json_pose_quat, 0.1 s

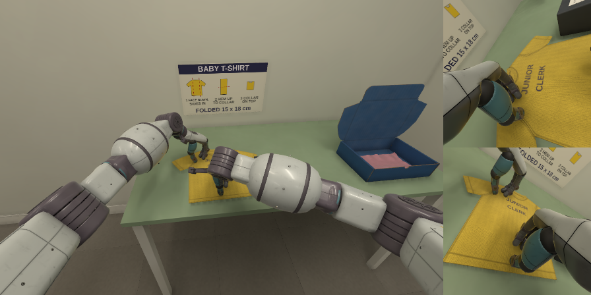R 777 -56 802, 0 0 -100, 98 -20 0, 23, tips 21 36 153, 30 80 155, 6 79 155. L 982 38 802, 0 1 -100, -62 78 1, 22, tips 21 -37 153, 30 -80 155, 6 -79 154. Base. Head -5 35. Camera 232 -8 1381, 82 -7 -57, -9 -100 0
{"right": {"position": [0.777, -0.056, 0.802], "rotation": [0.000, 0.775, 0.632, 0.000], "gripper": 0.023, "thumb": [0.021, 0.036, 0.153], "index": [0.030, 0.080, 0.155], "middle": [0.006, 0.079, 0.155]}, "left": {"position": [0.982, 0.038, 0.802], "rotation": [0.001, -0.330, 0.944, 0.003], "gripper": 0.022, "thumb": [0.021, -0.037, 0.153], "index": [0.030, -0.080, 0.155], "middle": [0.006, -0.079, 0.154]}, "base": [0.000, 0.000, 0.000], "head": [-0.088, 0.609]}

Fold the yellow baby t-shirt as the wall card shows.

{"right": {"position": [0.777, -0.053, 0.800], "rotation": [-0.003, 0.758, 0.652, 0.003], "thumb": [0.022, 0.036, 0.153]}, "left": {"position": [0.976, 0.052, 0.800], "rotation": [0.001, -0.355, 0.935, 0.004], "gripper": 0.023, "thumb": [0.021, -0.036, 0.153]}}
